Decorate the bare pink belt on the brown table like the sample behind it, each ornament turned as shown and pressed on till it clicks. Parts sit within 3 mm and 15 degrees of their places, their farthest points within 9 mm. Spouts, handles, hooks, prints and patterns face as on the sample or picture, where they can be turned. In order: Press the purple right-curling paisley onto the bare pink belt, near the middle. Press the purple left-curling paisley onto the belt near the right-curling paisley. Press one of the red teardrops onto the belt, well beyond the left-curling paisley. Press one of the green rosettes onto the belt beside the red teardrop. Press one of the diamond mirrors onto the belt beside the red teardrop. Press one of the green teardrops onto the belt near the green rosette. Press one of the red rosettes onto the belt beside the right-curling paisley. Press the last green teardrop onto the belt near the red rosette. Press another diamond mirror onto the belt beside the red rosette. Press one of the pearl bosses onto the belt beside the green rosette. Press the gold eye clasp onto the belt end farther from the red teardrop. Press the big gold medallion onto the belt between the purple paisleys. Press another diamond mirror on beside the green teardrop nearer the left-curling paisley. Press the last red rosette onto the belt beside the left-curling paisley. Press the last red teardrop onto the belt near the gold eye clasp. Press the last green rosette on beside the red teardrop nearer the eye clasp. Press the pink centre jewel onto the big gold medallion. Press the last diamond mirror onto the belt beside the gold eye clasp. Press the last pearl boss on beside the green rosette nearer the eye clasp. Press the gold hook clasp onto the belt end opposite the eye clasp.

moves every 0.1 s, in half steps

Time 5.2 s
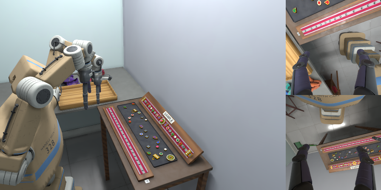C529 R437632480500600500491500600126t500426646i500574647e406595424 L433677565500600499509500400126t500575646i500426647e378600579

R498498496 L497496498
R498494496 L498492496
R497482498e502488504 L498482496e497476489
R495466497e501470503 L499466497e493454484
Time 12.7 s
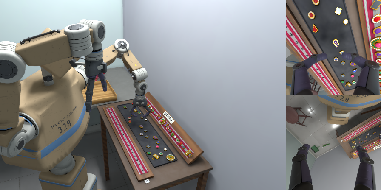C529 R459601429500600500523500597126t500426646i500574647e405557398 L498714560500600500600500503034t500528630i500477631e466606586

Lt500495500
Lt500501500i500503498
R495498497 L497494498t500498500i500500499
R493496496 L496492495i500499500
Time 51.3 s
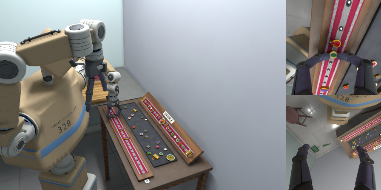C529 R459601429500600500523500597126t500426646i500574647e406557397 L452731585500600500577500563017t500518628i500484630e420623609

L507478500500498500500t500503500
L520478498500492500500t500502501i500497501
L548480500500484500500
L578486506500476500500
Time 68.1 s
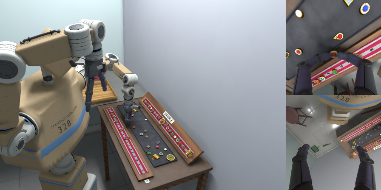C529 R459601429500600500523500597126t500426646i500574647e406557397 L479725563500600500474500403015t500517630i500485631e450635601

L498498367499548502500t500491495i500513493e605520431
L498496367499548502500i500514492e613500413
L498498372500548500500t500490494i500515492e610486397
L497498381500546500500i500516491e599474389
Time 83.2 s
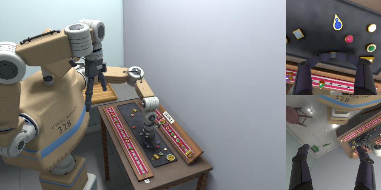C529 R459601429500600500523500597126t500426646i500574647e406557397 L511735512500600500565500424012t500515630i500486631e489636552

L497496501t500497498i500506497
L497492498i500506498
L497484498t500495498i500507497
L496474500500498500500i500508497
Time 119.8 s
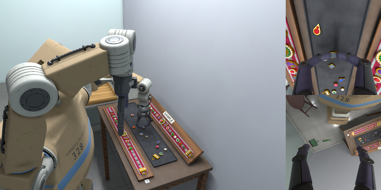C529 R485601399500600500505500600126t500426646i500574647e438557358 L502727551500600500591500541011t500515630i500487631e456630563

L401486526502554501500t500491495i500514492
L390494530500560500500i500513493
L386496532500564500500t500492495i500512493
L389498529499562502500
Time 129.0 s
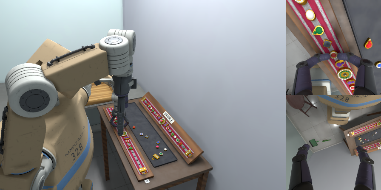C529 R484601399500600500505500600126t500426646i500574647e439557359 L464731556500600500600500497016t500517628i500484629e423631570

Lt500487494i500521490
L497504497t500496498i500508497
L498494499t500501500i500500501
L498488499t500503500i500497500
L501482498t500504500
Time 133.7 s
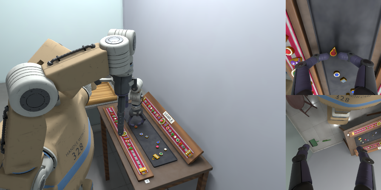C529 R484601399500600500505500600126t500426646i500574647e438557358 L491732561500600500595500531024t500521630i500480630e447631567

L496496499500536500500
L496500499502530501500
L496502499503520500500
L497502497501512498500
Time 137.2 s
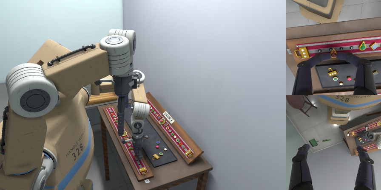C529 R485601399500600500505500600126t500426646i500574647e438557359 L494726483500600501465499594013t500516631i500486631e490633531

L497504482497486500500t500490494
hold
L497500500
hold
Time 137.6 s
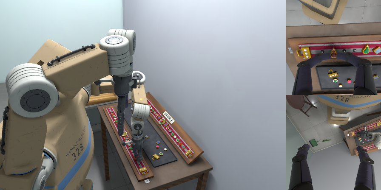C529 R484601399500600500505500600126t500426646i500574647e438557358 L494727482500600500462500593013t500516631i500486631e490633529

hold
Li500514492
L498498499
L498502499500496500500
L498506499500490500500
L498510499
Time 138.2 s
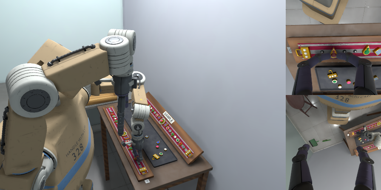C529 R484601399500600500505500600126t500426646i500574647e438557358 L494728482500600500459500591013t500516631i500486631e490634529

L498510499
L498510499
L498508499
L498512499
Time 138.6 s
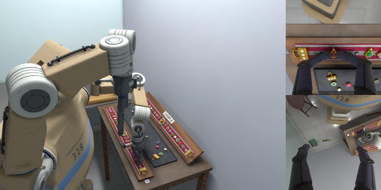C529 R484601399500600500505500600126t500426646i500574647e438557358 L494730482500600500458500591013t500516630i500486631e490636529

L498518499
L497518500t500489494i500517491
Lt500485493i500521488
Lt500483491i500524485
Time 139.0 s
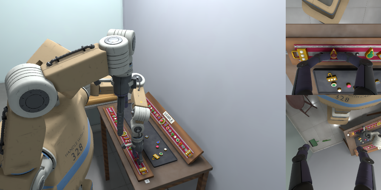C529 R484601399500600500505500600126t500426646i500574647e439557359 L494731482500600500458500591014t500516628i500486629e490637529

Li500525485
Lt500486494i500520490
L498504499t500495498i500508497
L498494499t500501500i500499500
L498488499t500503500i500497500
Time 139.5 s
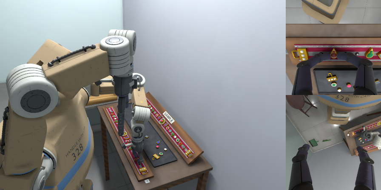C529 R485601399500600500505500600126t500426646i500574647e439557359 L494731482500600500458500591014t500517629i500486629e490637529

L500482500t500506500i500494500
L506478502500504500500t500506501i500492501
L519478508500508500500
L544482519501516498500i500496501
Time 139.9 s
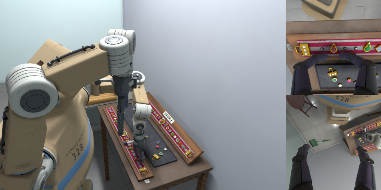C529 R484601399500600500505500600126t500426646i500574647e438557358 L498727483500600499462500592027t500523630i500479630e490634530

L569488530503524500500
L590492540502530501500
L597496543500534500500e504484493
Re504500501 L594500541500532497500e510488482
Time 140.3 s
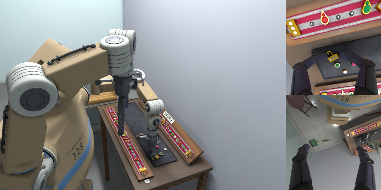C529 R485601399500600500505500600126t500426646i500574647e438557359 L514727491499600500479500598029t500523630i500478630e490631530

L584506537500530497500
L557520525501522498500
L535522514501512498500
L517524504501506498500
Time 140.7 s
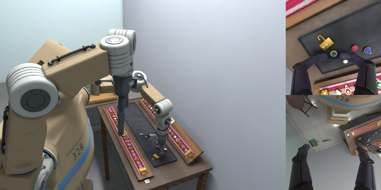C529 R485601399500600500505500600126t500426646i500574647e438557358 L528731497499600500495500600029t500523630i500478630e492632526

L510518501
L504510498
hold
hold
hold
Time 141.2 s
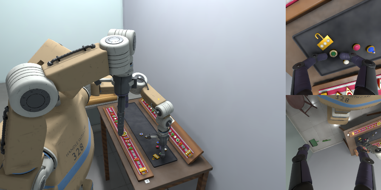C529 R484601399500600500505500600126t500426646i500574647e438557358 L529733497500600500496500600029t500523630i500478630e493634524

L496502499t500493500i500505500
L496506499
L496506499
L497500497i500505500
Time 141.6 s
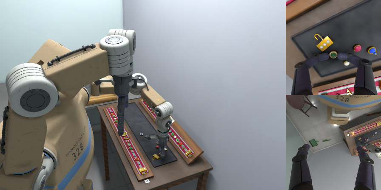C529 R484601399500600500505500600126t500426646i500574647e438557359 L529734497500600500496500600019t500517630i500481630e493635524

Lt500499500i500505500
Lt500498500
Lt500499499i500504498
L497496500t500499498i500504497
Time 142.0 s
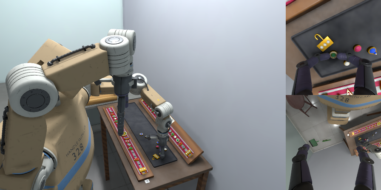C529 R484601399500600500505500600126t500426646i500574647e438557359 L529735497500600500496500600016t500517630i500484631e493635524

L497486500t500497498i500506497
L496472499t500496498
L488462495500504500500t500495498i500506498
L474460494500512500500i500507497
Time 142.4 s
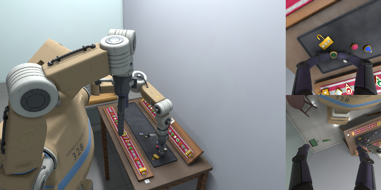C529 R484601399500600500505500600126t500426646i500574647e438557359 L527729496500600500498500600016t500517630i500484631e492632526

L444468489500526500500t500495497i500508496
L416476484500538500500t500494497i500510495
L396486480502546501500e487486528
L386494477502552501500t500493497i500511495e489488519
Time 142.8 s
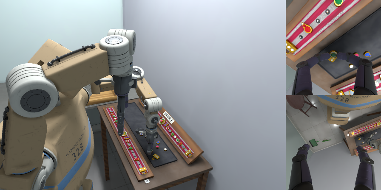C529 R484601399500600500505500600126t500426646i500574647e438557358 L510726493501600501526499597015t500517630i500484631e489628533

L386498477500552503500t500492496i500512494
L400500478499546502500i500513494
L428504486499532502500t500491495i500514493
L457504492499520502500i500515492
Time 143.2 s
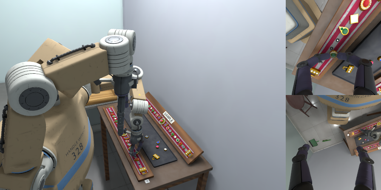C529 R484601399500600500505500600126t500426646i500574647e438556359 L492726490501600500552500585015t500517630i500485631e487628535

L480504496t500490494i500516491
L493504496502502501500t500489494
hold
Lt500490494
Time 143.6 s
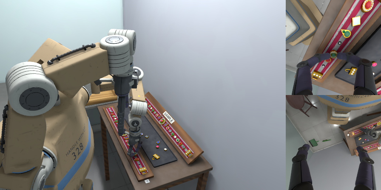C529 R484601399500600500505500600126t500426646i500574647e438556359 L491727490500600500554500584015t500516630i500485631e488630534

Li500515492
Lt500491495
L498498499i500514492
L498502499
L498506499
L498508499i500513493
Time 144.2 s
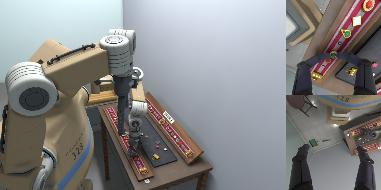C529 R484601399500600500505500600126t500426646i500574647e438556359 L491728490500600500554500584015t500517630i500485631e488630534

L497510500
L497510500
L498508499
L498512499
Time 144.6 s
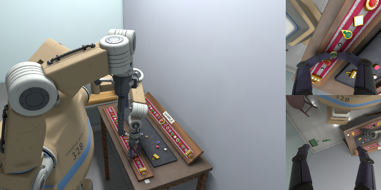C529 R484601399500600500505500600126t500426646i500574647e438556359 L491730490500600500554500584015t500516630i500484631e488632534

L498518499
L498518499i500515492
Lt500488494i500519490
Lt500484492i500525486
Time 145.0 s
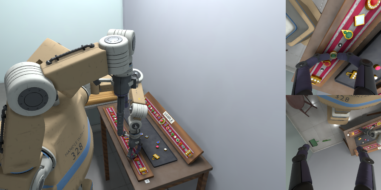C529 R484601399500600500505500600126t500426646i500574647e438556359 L491731490500600500554500584016t500517628i500484629e488633534

Lt500483491i500526485
L498510499t500487494i500521490
L498504499t500496498i500508497
L498494499t500501500i500499500
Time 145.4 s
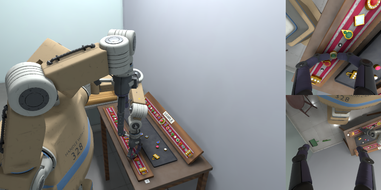C529 R484601399500600500505500600126t500426646i500574647e438557359 L491731490500600500554500584016t500517629i500484629e488633534

L498488499t500504500i500497500
L500482500
L506478505i500497500
L518478513500502500500t500502501i500498501
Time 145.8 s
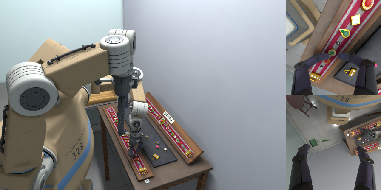C529 R484601399500600500505500600126t500426646i500574647e438556359 L493728491500600500554500584023t500520628i500481629e487631535

L541480529500504500500i500498501
L566486546500506500500t500501501
L586492560500506500500e489480517
L593496566501508498500i500499501
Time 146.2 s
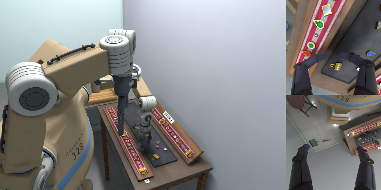C529 R484601399500600500505500600126t500426646i500574647e438556359 L507726501499600500557500582025t500522630i500480630e485627539

L593500563501508498500
L581506556501506498500
L555516537501504498500
L532524522
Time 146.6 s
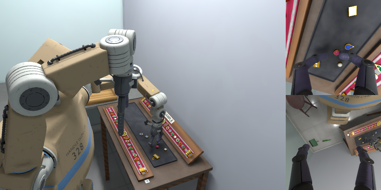C529 R485601399500600500505500600126t500426646i500574647e438557359 L522729511499600500561500579026t500522630i500479631e486628538

L516526506501502498500
L508520496
hold
hold
